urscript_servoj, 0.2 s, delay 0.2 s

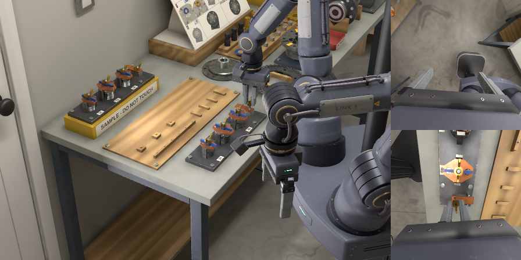R joints 43 0 -16 131 -18 33 -99, 179 -439 65, 0 0 -100, 81 -59 0, 16. L joints 1 -5 5 99 -20 87 6, 342 285 309, 0 0 -100, 0 -100 0, 110. Torso joints 520. Base. Camera 718 1267 1210, -17 -80 -58, -98 21 -1
servoj([0.7569, -0.0075, -0.2865, 2.2862, -0.3215, 0.5793, -1.7354]) # right
rq_move(218) # right
servoj([0.0176, -0.0849, 0.0951, 1.7355, -0.3408, 1.5228, 0.0993]) # left
rq_move(0) # left
set_torso([0.520])
set_base([0.000, 0.000, 0.0000])

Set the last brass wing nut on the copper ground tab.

servoj([0.7629, 0.0221, -0.2937, 2.2941, -0.3185, 0.5390, -1.7413]) # right
rq_move(255) # right
set_base([0.000, 0.000, 0.0002])
